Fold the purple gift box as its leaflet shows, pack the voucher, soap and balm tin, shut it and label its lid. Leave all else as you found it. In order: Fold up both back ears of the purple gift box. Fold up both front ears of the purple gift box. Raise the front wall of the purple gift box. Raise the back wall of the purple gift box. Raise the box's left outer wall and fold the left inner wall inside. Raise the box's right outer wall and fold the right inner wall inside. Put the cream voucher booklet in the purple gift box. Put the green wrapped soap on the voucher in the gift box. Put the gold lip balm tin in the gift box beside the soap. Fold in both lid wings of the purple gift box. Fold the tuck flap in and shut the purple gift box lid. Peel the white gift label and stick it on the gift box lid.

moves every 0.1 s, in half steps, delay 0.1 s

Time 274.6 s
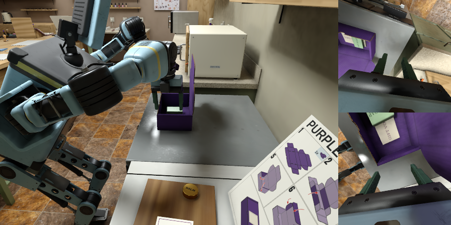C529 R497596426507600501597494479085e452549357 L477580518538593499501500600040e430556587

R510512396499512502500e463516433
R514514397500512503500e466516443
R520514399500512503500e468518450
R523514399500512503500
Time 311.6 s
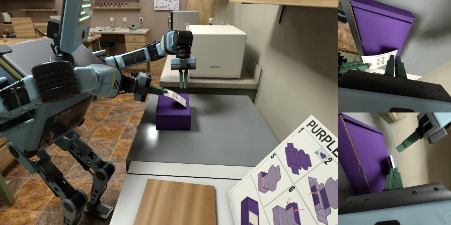C529 R494593459592534518535406499000e425549378 L513592467502593463600497497005e481568552

R487532500500500513500 L494526449
R490534500500500513500 L493532457
R493530502500500513500 L495532468
R497518500 L495522484
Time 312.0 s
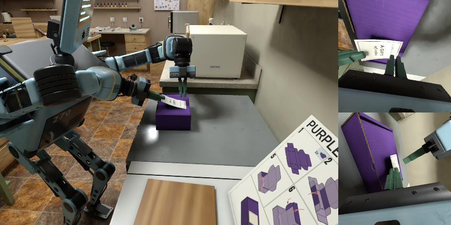C529 R491600459589542518543410499000e426551378 L512598456502593463600497497005e484570546

R500506500500500503500
hold
hold
hold
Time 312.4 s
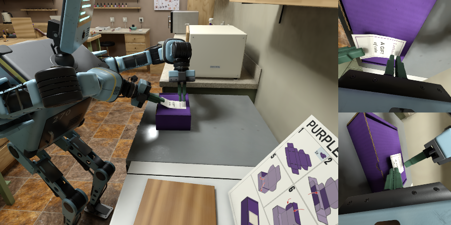C529 R491602459588544518545411499000e426552378 L511600455502593462600497497005e484570546

hold
L500502500
L500508500
R502500501 L500512500
R503500502 L501512498
